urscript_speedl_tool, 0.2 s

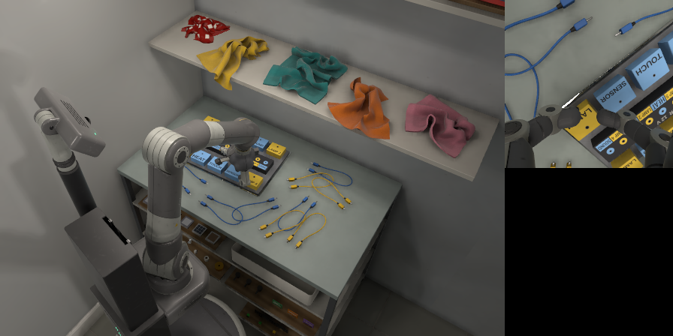R -45 1288 1129, -8 98 18, -33 -19 92, 19, tips 0 -22 158, 30 125 157, 0 20 160, -30 125 157. Base. Camera 1381, 0 74 67, 100 0 0

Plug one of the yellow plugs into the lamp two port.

speedl(in_tool([-0.234, -0.128, 0.003, 0.00, -0.12, 0.34]), a=5)
rq_move(223)
set_thumb([0.000, 0.000, 0.000])
set_index([0.000, 0.000, 0.000])
set_middle([0.000, 0.000, 0.000])
set_ring([0.000, 0.000, 0.000])
set_base([0.000, 0.000, 0.00])
